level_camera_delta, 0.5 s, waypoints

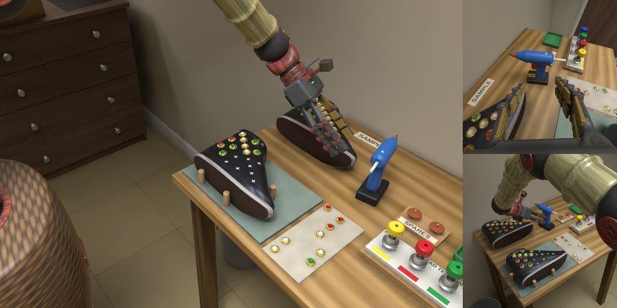R 262 560 753, 61 68 -41, -49 -8 -87, 72. Camera 694, 0 63 78, 100 0 0

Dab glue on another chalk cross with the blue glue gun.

R555535471491514468500
